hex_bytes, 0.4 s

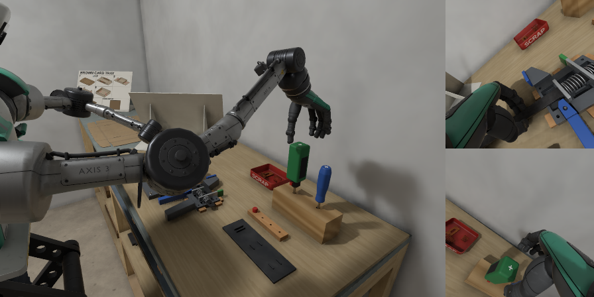R 215 243 647, 1 100 0, 84 -1 54, 74, tips 15 2 124, 21 91 125, 4 92 125, -12 92 122, -28 94 108. L -131 474 817, 1 100 0, -84 1 -54, 14, tips 15 -32 124, 23 -61 125, 6 -61 125, -10 -43 56, -22 -42 51. Base. Camera 508, 0 40 92, 100 0 0

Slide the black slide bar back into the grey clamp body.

80080080080080080039080080080080080080080080080080080080080080080086C800801800800800FFF7FE80F807800800800800800800800800800800800800800800800
